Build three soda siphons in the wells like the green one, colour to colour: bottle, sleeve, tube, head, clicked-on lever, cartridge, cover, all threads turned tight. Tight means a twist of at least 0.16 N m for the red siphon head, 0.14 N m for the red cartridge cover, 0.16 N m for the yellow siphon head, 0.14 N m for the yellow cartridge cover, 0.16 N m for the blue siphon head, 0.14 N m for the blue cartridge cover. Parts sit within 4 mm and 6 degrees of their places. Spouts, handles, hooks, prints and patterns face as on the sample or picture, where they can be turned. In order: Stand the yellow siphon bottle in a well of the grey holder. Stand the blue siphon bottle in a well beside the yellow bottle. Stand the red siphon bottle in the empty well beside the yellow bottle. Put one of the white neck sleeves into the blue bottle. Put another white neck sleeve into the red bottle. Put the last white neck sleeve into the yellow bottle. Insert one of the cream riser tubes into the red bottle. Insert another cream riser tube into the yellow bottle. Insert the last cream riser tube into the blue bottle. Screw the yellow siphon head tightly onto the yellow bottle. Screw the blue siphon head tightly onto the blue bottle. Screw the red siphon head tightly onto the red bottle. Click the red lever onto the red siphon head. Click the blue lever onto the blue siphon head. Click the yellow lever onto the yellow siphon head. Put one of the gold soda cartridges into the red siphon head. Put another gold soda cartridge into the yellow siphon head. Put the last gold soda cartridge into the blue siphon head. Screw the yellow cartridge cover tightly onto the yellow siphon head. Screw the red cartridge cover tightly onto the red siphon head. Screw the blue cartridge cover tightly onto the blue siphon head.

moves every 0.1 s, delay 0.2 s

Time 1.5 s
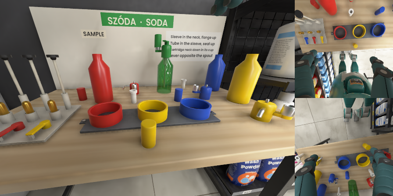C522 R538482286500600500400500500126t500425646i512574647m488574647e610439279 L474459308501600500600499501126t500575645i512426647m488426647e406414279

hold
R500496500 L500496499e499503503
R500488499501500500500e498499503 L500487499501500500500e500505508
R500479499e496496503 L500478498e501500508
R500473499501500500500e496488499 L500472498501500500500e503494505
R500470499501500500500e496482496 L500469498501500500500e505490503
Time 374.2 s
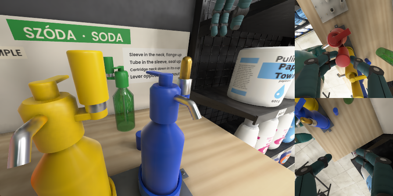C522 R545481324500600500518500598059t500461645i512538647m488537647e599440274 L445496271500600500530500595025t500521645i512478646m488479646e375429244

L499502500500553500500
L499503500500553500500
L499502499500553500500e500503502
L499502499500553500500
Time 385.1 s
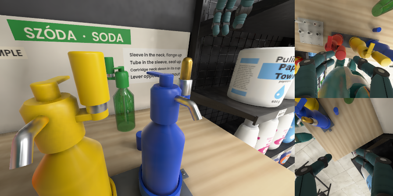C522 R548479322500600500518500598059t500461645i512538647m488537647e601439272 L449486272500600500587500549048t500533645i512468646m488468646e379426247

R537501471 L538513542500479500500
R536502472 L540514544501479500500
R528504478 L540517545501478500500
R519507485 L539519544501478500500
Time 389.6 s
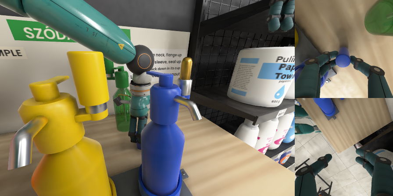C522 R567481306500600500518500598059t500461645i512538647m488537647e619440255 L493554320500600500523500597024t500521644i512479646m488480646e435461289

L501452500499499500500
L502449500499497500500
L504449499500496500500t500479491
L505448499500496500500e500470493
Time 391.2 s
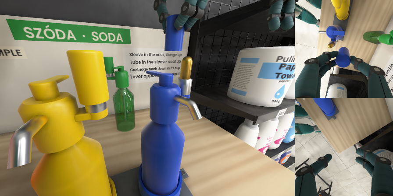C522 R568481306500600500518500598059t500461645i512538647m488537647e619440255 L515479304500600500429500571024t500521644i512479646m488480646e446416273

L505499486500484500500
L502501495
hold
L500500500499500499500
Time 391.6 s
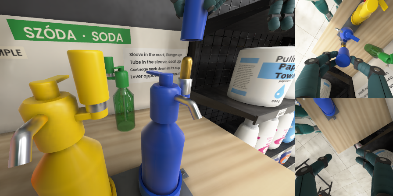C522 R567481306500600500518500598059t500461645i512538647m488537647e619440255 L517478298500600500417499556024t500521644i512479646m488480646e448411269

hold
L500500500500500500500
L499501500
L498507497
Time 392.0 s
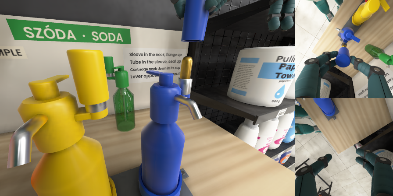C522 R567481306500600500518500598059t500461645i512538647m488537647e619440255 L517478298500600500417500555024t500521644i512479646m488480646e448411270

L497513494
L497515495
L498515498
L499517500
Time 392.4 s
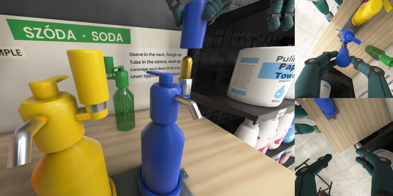C522 R567481306500600500518500598059t500461645i512538647m488537647e619440255 L516482297500600500417500556024t500521644i512479646m488480646e447411270

L500519500
L500519500
L500519500
L500516499
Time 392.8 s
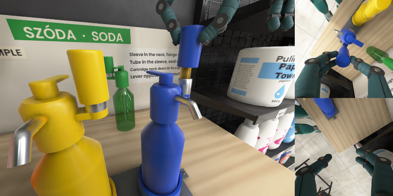C522 R567481306500600500518500598059t500461645i512538647m488537647e619440255 L515490297500600500417500555024t500521644i512479646m488480646e447414272

L500512500
L500507500
L500504500
hold
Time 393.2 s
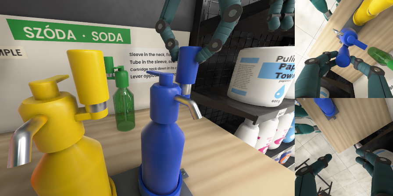C522 R567481306500600500518500598059t500461645i512538647m488537647e619440255 L515495297500600500417500555024t500521644i512479646m488480646e447416273

hold
L500503500500519500500
L500504500500538500500
L500504500500549501500
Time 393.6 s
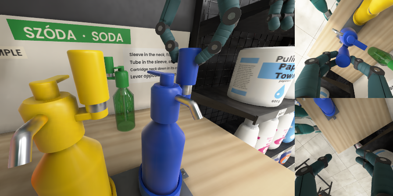C522 R567481306500600500518500598059t500461645i512538647m488537647e619440255 L516496297501600500423500564024t500521644i512479646m488480646e447417274

L500504500500553501500
L501504499500555500500
L500503499500555500500
L500503500500555501500e498513507
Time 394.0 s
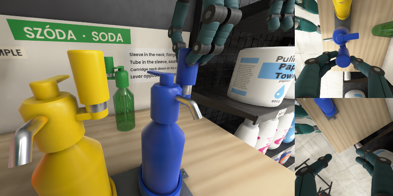C522 R567481306500600500518500598059t500461645i512538647m488537647e619440255 L516496297501600500487500599024t500521644i512479646m488480646e445423278

L501504500500555501500
L501504499500556500500
L500503499499556500500
L500503499500555500500
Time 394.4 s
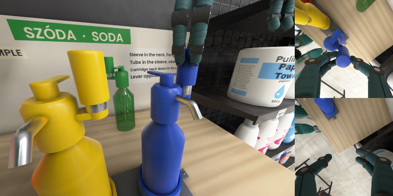C522 R567481306500600500518500598059t500461645i512538647m488537647e619440255 L516496297500600500562500578024t500521644i512479646m488480646e443428281

L501504499500556500500e499511504
L500504499500556500500
L500503499500555500500
L500504499500555500500
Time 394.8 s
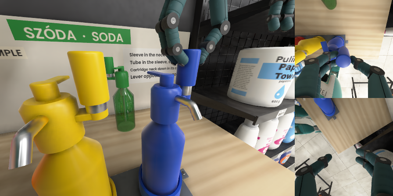C522 R567481306500600500518500598059t500461645i512538647m488537647e619440255 L516496296500600500600500509024t500521644i512479646m488480646e443434283

L500504499499556500500
L500503499499556500500
L500503500500555500500
L499504499500556500500
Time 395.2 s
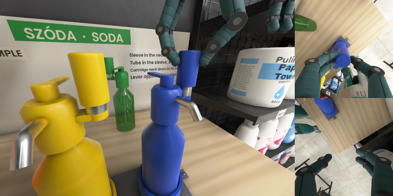C522 R567481306500600500518500598059t500461645i512538647m488537647e619440255 L516496296500600501568500427024t500521644i512479646m488480646e442439285

L499503499499556500500e499508503
L499503500499556501500
L499504500499555500500
L499503500499555500500
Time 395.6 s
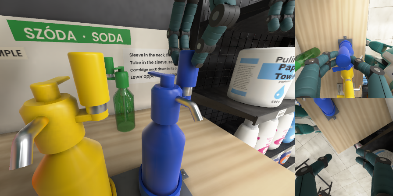C522 R567481306500600499518501598059t500461645i512538647m488537647e619440255 L516496296500600501504501400024t500521644i512479646m488480646e442442286

L499503500499554500500
L500504500500550500500
L500503500500543501500
L500503500499527501500
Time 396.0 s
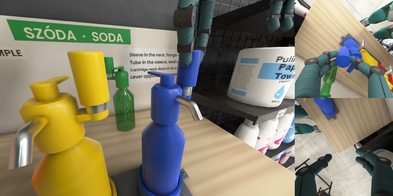C522 R567481306500600500518500598059t500461645i512538647m488537647e619440255 L516496296501600501434501425024t500521644i512479646m488480646e441446287

hold
hold
hold
L499501499t500489496i500510497m500509497
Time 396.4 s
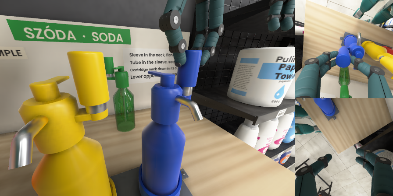C522 R567481306500600500518500598059t500461645i512538647m488537647e619440255 L516496296501600500418501442024t500521644i512479646m488480646e441447287

L499500499t500499500i500501500m500501500
L500500500t500501500i500499500m500499500
L500500500500498500500t500502500i500497500m500497500
L500500499500482500500t500503500i500496500m500496500
L500500499500464501500t500506500i500493500m500493500e501492498
L501500500500452501500t500507500m500493500
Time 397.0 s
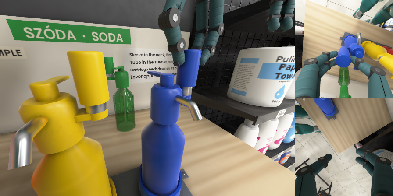C522 R567481306500600500518500598059t500461645i512538647m488537647e619440255 L515496296501600500421501439030t500524645i512477646m488477646e441446287

L501500500500447500500t500504500
L501500500500445499500t500502501m500498501
L500500500500445500500
L500500500500445500500e501488497
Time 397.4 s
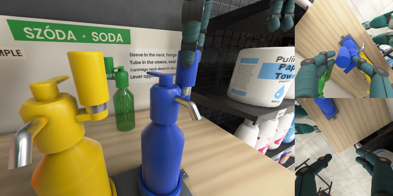C522 R567481306500600500518500598059t500461645i512538647m488537647e619440255 L516496296500600500480500402043t500531645i512471646m488470646e441443286

L501499500501445500500
L501500500501445500500
L500500501500445500500
L500500501500446500500
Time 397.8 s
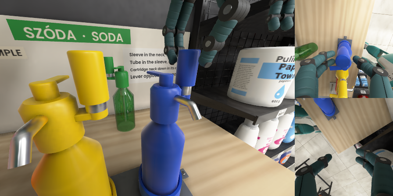C522 R567481306500600500518500598059t500461645i512538647m488537647e619440255 L516496296500600500557500418043t500531646i512470646m488470647e442438285

L500500501500445500500
L501500500500445500500
L500500501500445500500e502488495
L500500501500445500500
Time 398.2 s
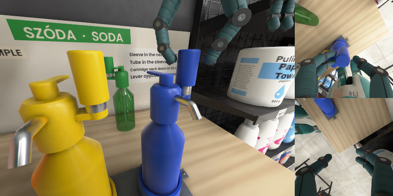C522 R567481306500600500518500598059t500461645i512538647m488537647e619440255 L516496296500600500599500485043t500531646i512470646m488470647e442434283

L500500501501445500500
L500501500501446500500
L499500501500445500500e503485493
L499500501500445500500
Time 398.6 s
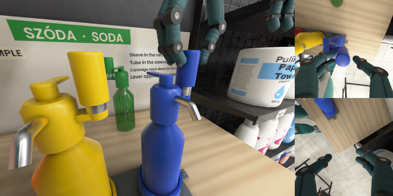C522 R567481306500600500518500598059t500461645i512538647m488537647e619440255 L516496297500600500579500561043t500531646i512470646m488470647e443429281

L499499500500445500500
L499500499500446500500
L499500500500446500500t500496500i500504500m500505500
L500500500500450500500t500495500i500510500
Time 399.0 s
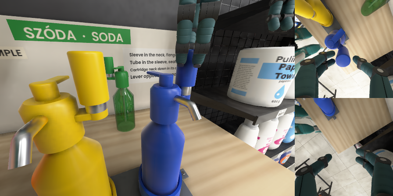C522 R567481306500600500518500598059t500461645i512538647m488537647e619440255 L516496297500600500500500600043t500531646i512470646m488470647e444423278

L500500500500457500500t500495500i500504500m500505500
L500500500500475500500t500495500i500504500m500506500
Lt500495500i500503500m500505500
Lt500496499m500503499
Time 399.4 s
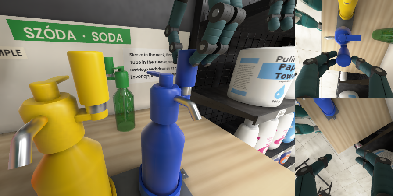C522 R567481306500600500518500598059t500461645i512538647m488537647e619440255 L516496297500600500444500583032t500525646i512476646m488476647e446419275

Lt500489496i500509498m500508497
Lt500480492i500516495m500514495
L500500500500503500500t500479491i500517494m500515494
L500502500500518500500t500479492i500517494m500515495
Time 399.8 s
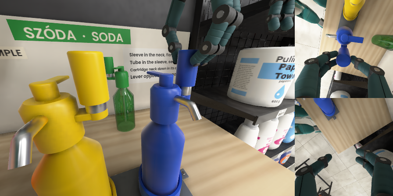C522 R567481306500600500518500598059t500461645i512538647m488537647e619440255 L516496297500600500444500583026t500522645i512479646m488480646e446419275

L500503500500534500500t500480492
L500503500500545500500i500516495
L500503500500550500500t500481493m500514496
L500503500500553500500e497512507
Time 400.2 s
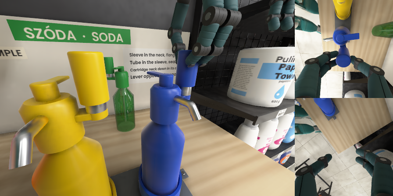C522 R567481306500600500518500598059t500461645i512538647m488537647e619440255 L516496297500600500483500599025t500522645i512479646m488480646e445423278

L500503500500554500500m500513496
L500503500500554501500
L500503500500553500500
L500503500500553500500t500482493i500515495
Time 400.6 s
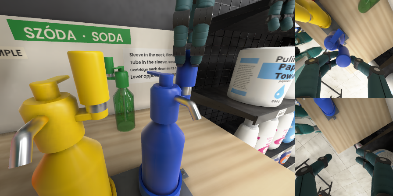C522 R567481306500600500518500598059t500461645i512538647m488537647e619440255 L516496297500600500557500582025t500522645i512479646m488480646e443428281

L500503500500553500500
L500503500500553500500t500483494m500512496e500510504
L500503500500553500500
L500503500500553500500
